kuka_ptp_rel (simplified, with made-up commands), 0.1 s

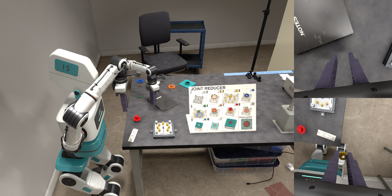R joints 157 22 -111 75 148 -113 54, 340 -130 317, 0 1 -100, 0 -100 -1, 20. L joints 120 43 -102 91 112 -97 73, 477 228 81, 1 -1 -100, 43 -90 1, 30. Torso joints 209. Base. Camera 522 -1004 990, -6 82 -57, 100 3 -6

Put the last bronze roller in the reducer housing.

R: PTP_REL {A1 -0.01, A2 0.00, A3 0.00, A4 0.06, A5 0.00, A6 0.05, A7 0.03}
R: GRIP(0.0)
L: PTP_REL {A1 1.10, A2 4.27, A3 -0.74, A4 1.86, A5 -0.59, A6 -0.93, A7 0.85}
